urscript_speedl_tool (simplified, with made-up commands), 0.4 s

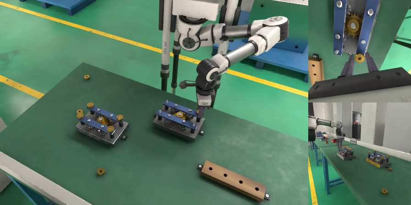R 190 791 693, 0 100 -1, 4 1 100, 34. Base. Camera 887, -1 73 69, 100 1 0

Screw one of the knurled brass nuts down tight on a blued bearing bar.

speedl(in_tool([0.000, 0.000, 0.000, 0.00, 0.01, -0.34]), a=5)
rq_move(211)
set_base([0.000, 0.000, 0.000])
